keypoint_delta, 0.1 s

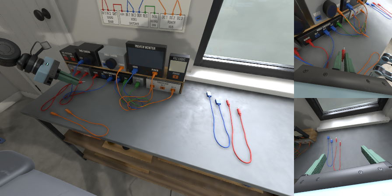R 432 167 154, 10 71 70, 99 1 -15, 110. L -311 317 410, 67 71 22, 31 0 -95, 9. Base. Head 17 46. Camera 430, 0 72 70, 100 0 0

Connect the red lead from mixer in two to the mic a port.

R500500500 L468496515484500545481500524 B500500500
